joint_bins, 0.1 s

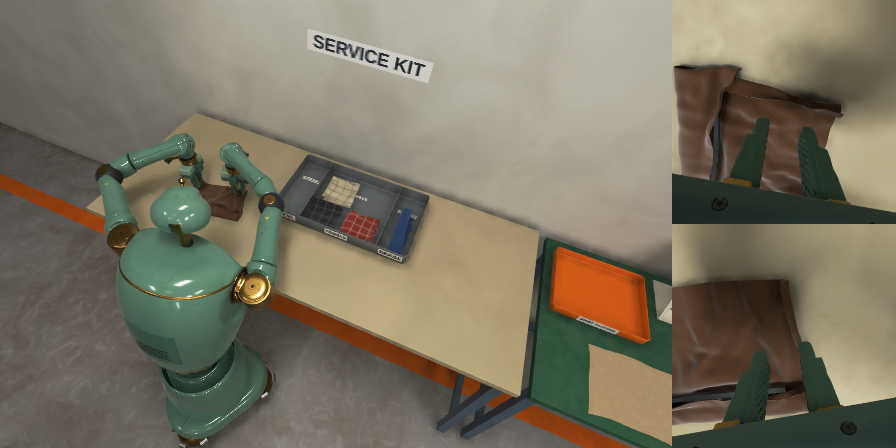R joints 121 -11 -91 52 141 -117 -91, 581 91 68, 0 -1 -100, 24 -97 0, 26. L joints 116 54 -84 100 140 -119 5, 556 275 61, 0 -9 -100, 99 13 -1, 26. Torso joints 149. Base. Camera -350 -621 1287, 60 17 -78, 36 -93 7

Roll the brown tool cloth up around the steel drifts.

129 126 125 122 132 130 149 61 128 127 128 126 127 128 127 61 128 128 128 128
